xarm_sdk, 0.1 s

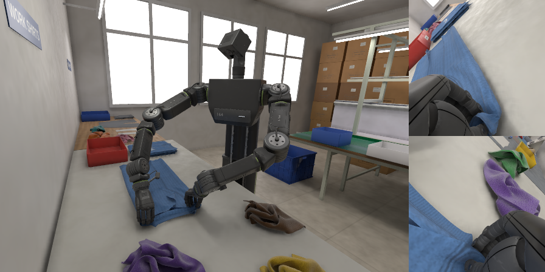R 585 -158 14, -1 -1 -100, 57 82 -1, 2, tips 14 36 102, 17 51 105, 3 50 105, -11 47 102, -23 47 92. L 423 -40 14, -5 -8 -100, 57 82 -9, 1, tips 13 -36 102, 18 -49 105, 3 -51 105, -11 -47 103, -24 -48 92. Base. Camera 1095 311 514, -88 -42 -24, -44 90 3
right.set_servo_cartesian([585.4, -158.2, 14.0, -179.2, 0.1, 145.5])
right.set_gripper_position(18)
right.move_thumb(13.7, 36.2, 102.0)
right.move_index(17.5, 50.6, 105.0)
right.move_middle(3.3, 50.5, 104.7)
right.move_ring(-11.0, 47.4, 102.4)
right.move_little(-23.1, 47.4, 91.6)
left.set_servo_cartesian([423.1, -39.8, 13.8, -174.7, 0.1, 145.4])
left.set_gripper_position(14)
left.move_thumb(13.3, -36.0, 102.1)
left.move_index(17.6, -49.3, 104.8)
left.move_middle(3.3, -50.6, 104.6)
left.move_ring(-10.9, -46.7, 102.7)
left.move_little(-23.6, -47.9, 92.2)
base.move(0.0, 0.0, 0.0)

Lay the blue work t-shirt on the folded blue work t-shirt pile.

right.set_servo_cartesian([583.3, -161.7, 17.0, -179.0, 0.0, 145.5])
right.set_gripper_position(0)
right.move_thumb(14.0, 46.3, 97.9)
right.move_index(17.0, 41.7, 101.9)
right.move_middle(3.5, 46.9, 103.4)
right.move_ring(-10.8, 46.2, 102.0)
right.move_little(-23.0, 47.4, 91.6)
left.set_servo_cartesian([421.3, -42.2, 16.1, -175.2, -0.1, 145.4])
left.set_gripper_position(0)
left.move_thumb(14.3, -47.1, 98.1)
left.move_index(17.1, -42.8, 102.4)
left.move_middle(3.9, -47.4, 103.2)
left.move_ring(-10.8, -45.8, 102.5)
left.move_little(-23.5, -47.9, 92.2)
base.move(0.0, -0.1, 0.0)
